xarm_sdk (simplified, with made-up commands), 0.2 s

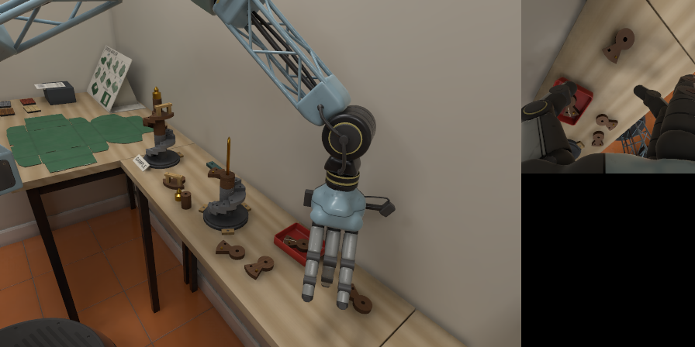R 487 -644 74, -5 -9 -99, -95 -31 7, 101, tips 0 -68 176, 30 120 161, 0 57 178, -30 125 157. Camera -22 -760 550, 74 44 -50, 55 -83 9
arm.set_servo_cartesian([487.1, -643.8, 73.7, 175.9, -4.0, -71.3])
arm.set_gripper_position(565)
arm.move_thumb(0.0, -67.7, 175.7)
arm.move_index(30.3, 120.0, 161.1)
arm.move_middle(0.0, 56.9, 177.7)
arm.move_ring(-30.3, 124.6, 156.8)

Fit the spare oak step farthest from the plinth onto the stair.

arm.set_servo_cartesian([485.1, -655.1, 70.4, 175.9, -4.0, -72.3])
arm.set_gripper_position(468)
arm.move_thumb(0.0, -59.7, 175.7)
arm.move_index(30.3, 125.3, 156.1)
arm.move_middle(0.0, 44.9, 175.8)
arm.move_ring(-30.3, 125.3, 157.0)
